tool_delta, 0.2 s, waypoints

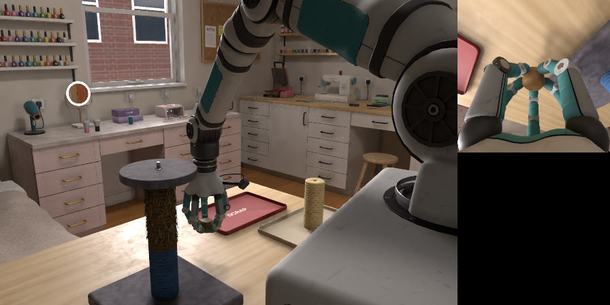R -61 424 914, 0 100 0, -90 0 -44, 30, tips 0 -24 145, 22 -7 145, 13 19 146, -13 17 146, -22 -7 145. Camera 519, 0 25 97, 100 1 0

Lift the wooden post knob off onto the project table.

R491491547501499515485t500531479i460517465m480463467r525465464l541507467
